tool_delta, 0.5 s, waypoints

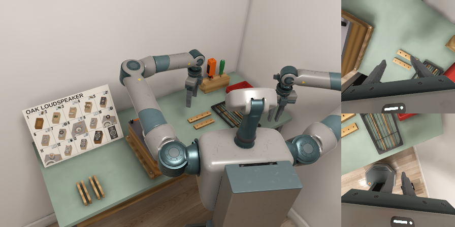R 530 1000 1062, -1 100 0, 100 1 1, 24. L 134 1021 1223, -1 100 0, 38 1 93, 88. Base. Camera 1990, 1 68 74, 100 -2 0

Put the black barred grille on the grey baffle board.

R535610502499500500500 L387568539499500535507 B500500499
